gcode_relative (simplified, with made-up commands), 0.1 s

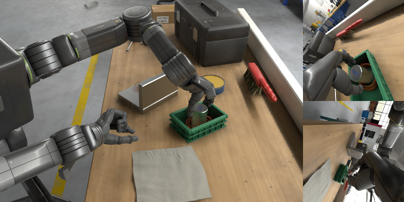R 398 266 921, 41 78 -47, -88 47 0, 6, tips 15 32 124, 15 62 126, 6 44 74, -10 40 66, -21 39 60. L 440 525 894, -12 7 -99, -10 -99 -6, 65, tips 15 -7 124, 24 -87 125, 6 -87 125, -10 -40 66, -22 -39 60. Camera 886 -175 1503, -56 59 -58, 73 68 0

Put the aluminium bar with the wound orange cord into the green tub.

T1 G91 G1 X0.0 Y0.0 Z0.0 A0.0 B0.0 C0.0 S5.7
T2 G91 G1 X-0.1 Y-0.2 Z5.6
